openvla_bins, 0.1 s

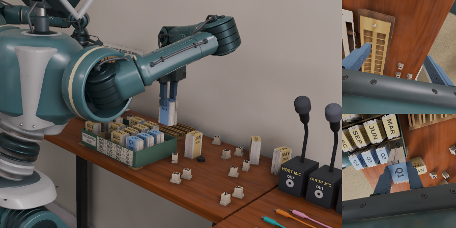R -10 -41 1441, -5 95 30, 69 -18 70, 30. L -340 -140 1670, -7 95 30, -67 18 -72, 110. Base. Camera 1377, 5 -95 -30

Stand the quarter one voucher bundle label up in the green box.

128 128 128 128 128 128 47 128 128 128 128 128 128 255 128 128 128
